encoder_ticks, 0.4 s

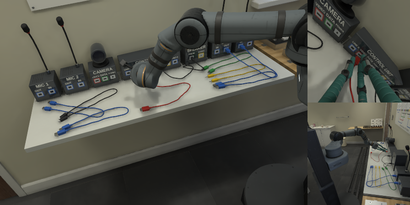R joints -51 48 85 62 91 -56 69, 772 -56 820, 56 -69 -46, 28 -36 89, 23. Torso joints 763. Base. Camera 268 745 1389, 38 -68 -63, -91 -40 -11
1468,2589,3016,2749,3078,1409,2829,23,763,0,0,2048

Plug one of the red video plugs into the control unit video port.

1507,2563,3028,2717,3074,1426,2802,11,763,0,0,2048
